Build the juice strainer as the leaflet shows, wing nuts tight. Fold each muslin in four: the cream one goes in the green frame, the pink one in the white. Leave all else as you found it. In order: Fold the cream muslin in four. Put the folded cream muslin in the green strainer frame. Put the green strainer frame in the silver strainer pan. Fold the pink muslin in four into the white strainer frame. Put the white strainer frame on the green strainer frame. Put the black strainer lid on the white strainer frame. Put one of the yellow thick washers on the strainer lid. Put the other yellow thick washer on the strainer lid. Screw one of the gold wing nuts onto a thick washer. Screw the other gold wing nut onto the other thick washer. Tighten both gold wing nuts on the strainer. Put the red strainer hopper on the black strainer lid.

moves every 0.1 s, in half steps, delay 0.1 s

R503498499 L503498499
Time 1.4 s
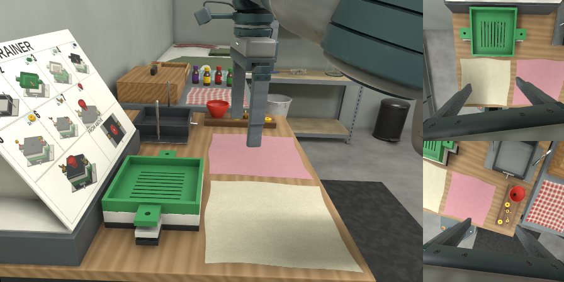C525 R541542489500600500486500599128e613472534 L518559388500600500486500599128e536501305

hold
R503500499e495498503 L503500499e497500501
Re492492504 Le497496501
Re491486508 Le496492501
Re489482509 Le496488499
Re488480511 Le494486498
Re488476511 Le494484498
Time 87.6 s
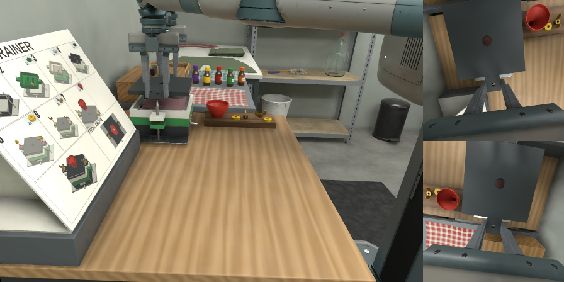C525 R464566522499600499400499501040e544501566 L464567465501600500600499499040e527499416

R503516499 L494516500
R503520499501502498500 L494520500
R503524499 L494524500
R502528501 L494528500
R502530501 L495530503
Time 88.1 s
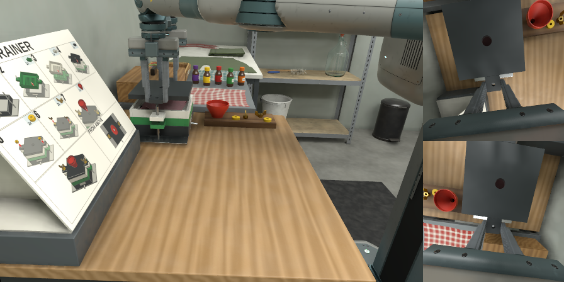C525 R464570522499600500400499502040e544503566 L463570464501600501600500498040e527501415

R502530501 L495528503
R501524503 L495524503
R501518503 L495516503
hold
hold
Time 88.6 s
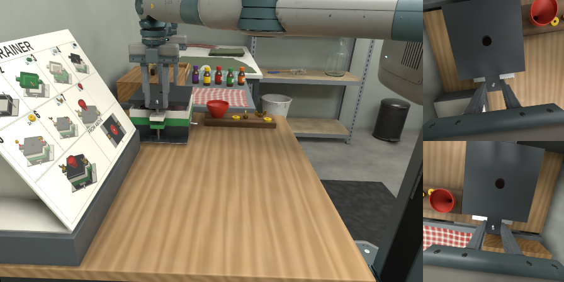C525 R464573522499600499400499502040e544505565 L463574464500600501600500498040e527503415

R501512503 L497512503
R501508503 L497508503
R501504503 L497504503
R501500503 L495500503e483488437
R501496503 L495496503
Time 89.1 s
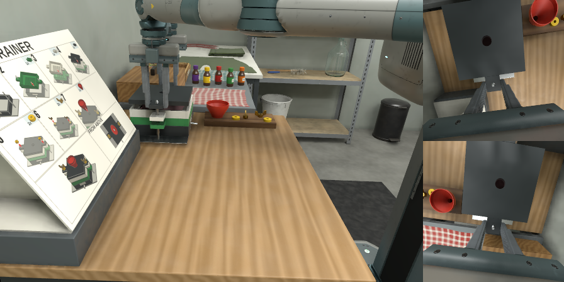C525 R464573522500600500400500502040e543505565 L463574464500600501600500498040e527503415

R501494503 L495494503
L497494503
hold
hold
hold
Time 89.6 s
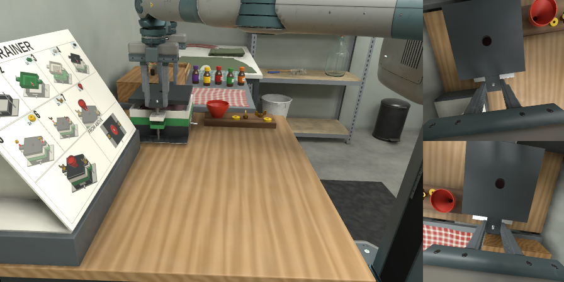C525 R464573522500600500400500502040e543505565 L463573464500600501600500498040e527502415

hold
hold
L497500503
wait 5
R503502503 L497502503
R503504503 L498504506
R503510503 L498510506
R503514503 L499514504
R503514503 L497514503
R501512503 L497512503
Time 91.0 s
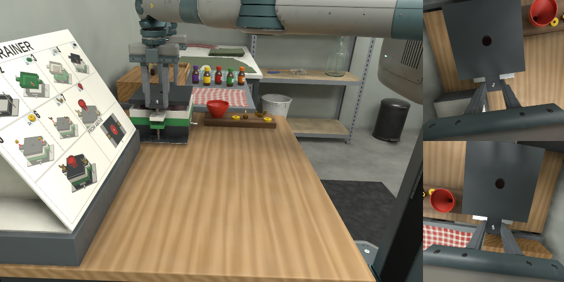C525 R465574522500600500400500502040e544505565 L464574465500600501600500498040e527503415

hold
hold
hold
hold
R504504501 L497504503
R504508501 L497508503
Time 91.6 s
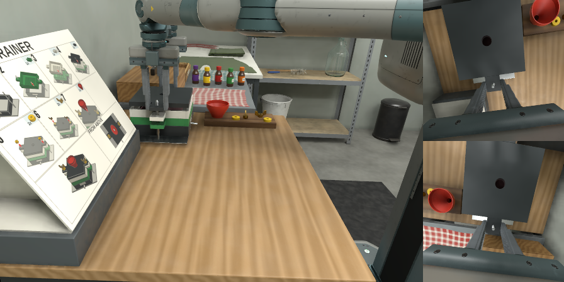C525 R465575522500600500400500502040e544506565 L464575465500600501600500498040e527503415

R501514503 L497514503
R501518503 L497516503
R501516503 L497516503
R501512503501500498522 L497512503497500501522
hold
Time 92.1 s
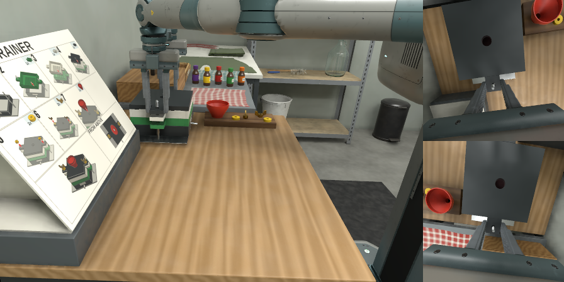C525 R465578522500600500400500502040e544507565 L464578465500600501600500498040e527505415

R501502503 L497502503
R502500501 L496500505500500500500
R502496501 L496496505
R502484501 L496484505
R501470503e477468467 L499468504
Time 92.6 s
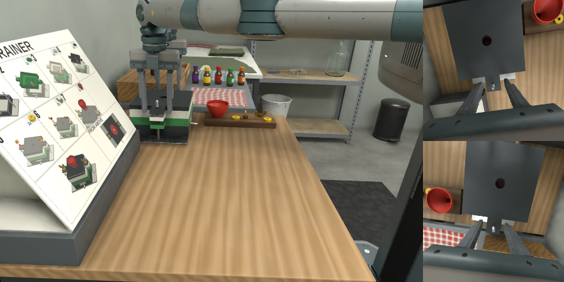C525 R465577522501600500400501502062e543507565 L463577465500600500600500498062e527505415

R505446504499504502500 L508446503500502500500
R511432504500508500495 L523434499500506500495e478450402
R525438508500518500500 L554444497500512500500e472456375
R538458513500528500494 L586468495500518500495e473466352
R549480516498538499500 L613494491500524500500e477480341
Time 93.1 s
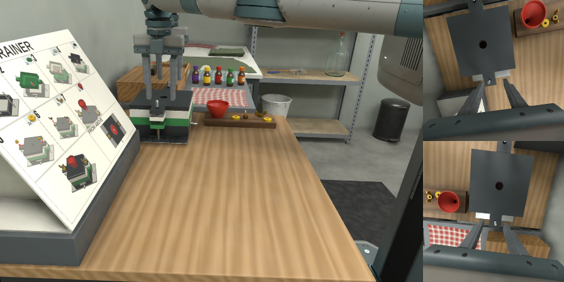C525 R468565523500600500401500510052e546501568 L470567464499600500600501493052e525497406

R557498519498544499495 L628510490500528500496
R561504520498548499500e510488514 L636518491499530497500
R561508518498548499500e509482511 L637522489499530497497
R566512510498548499500e511486512 L625520491499528496500
R573520497499548497500 L608520492499524496500
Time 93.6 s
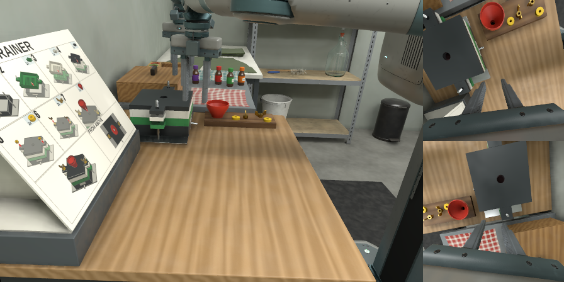C525 R478565526499600500408500538047e552500576 L494568462498600500597502475045e523495391

R580524480499548497500 L573514497499516496500
R586530470499548497497 L544510500499510497500
R590534463500548500500
R594536460500548500500
R594538458498548499500
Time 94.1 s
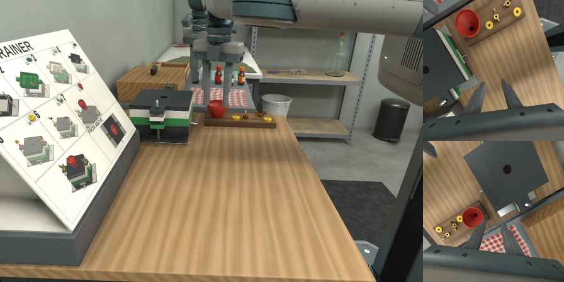C525 R495570521499600500426499567044e560502584 L506570460499600500594501466045e523496386

R595538456498548499500e479502480
R593538455499548497500e475500479
R595536456499548497500
R592536457499548497500
R585534461498544499500
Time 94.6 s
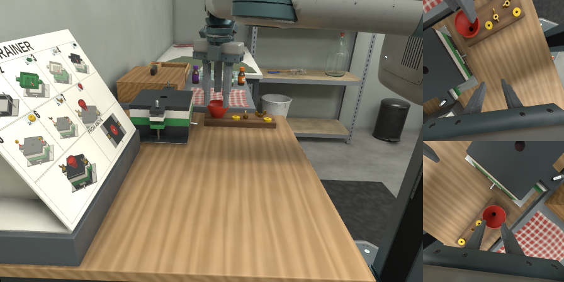C525 R514577511499600501452499588044e564505588 L506570460500600500594500466045e523496386

R570528468498536499500
R550522477498526499500
R529512489
hold
hold
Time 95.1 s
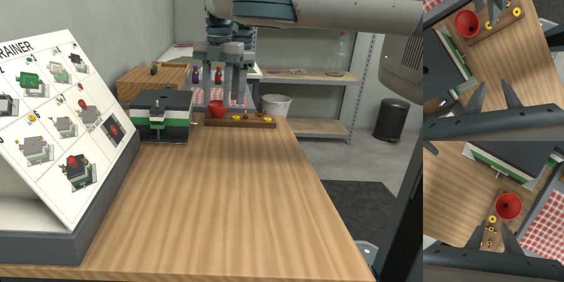C525 R526581506499600500472499596044e566508589 L506570460500600500594500466045e523496386

hold
hold
hold
R499504502
R497506501 L497502501
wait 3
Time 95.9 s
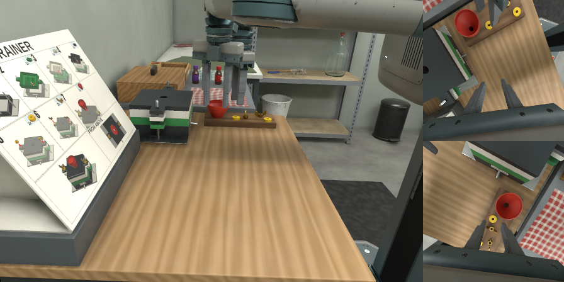C525 R526582506500600500472500596044e566508589 L506570460500600500594500466045e523496386

hold
R499510502
R499518502500500500496
R498534499
R498546499
R496554499
R498556499
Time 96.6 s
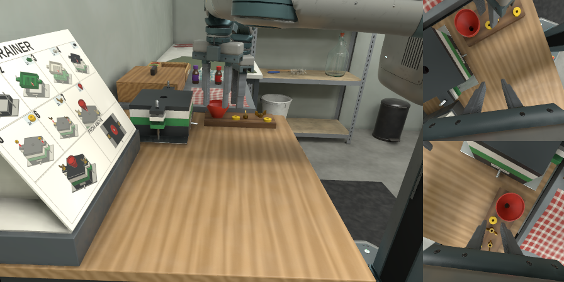C525 R525585505500600500472500596040e565510588 L506570460500600500594500466045e523496386

R500552500
R501544498
R500534500
R500522500
hold
